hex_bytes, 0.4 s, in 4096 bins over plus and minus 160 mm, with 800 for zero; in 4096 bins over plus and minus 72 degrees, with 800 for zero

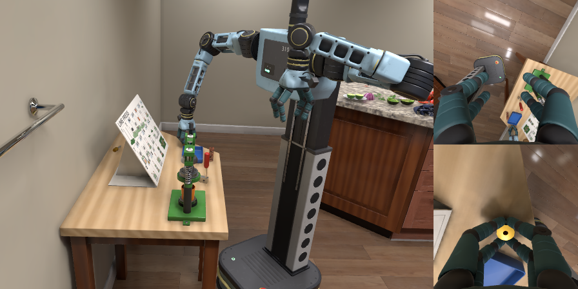R -112 678 1611, 1 100 0, 83 -1 56, 0, tips 19 -8 130, 19 8 130, -19 7 130, -19 -8 130. L 235 289 947, 1 100 0, -93 1 -37, 54, tips 18 35 131, 19 -35 131, -19 -36 131, -19 35 131. Base. Camera 1455, 2 39 92, 100 -6 0

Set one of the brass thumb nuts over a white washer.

7F87F771880C7FC7F2FFF8008008008008008008008008008008008007FF804801800800800845800800800800800800800800800800800800800800800
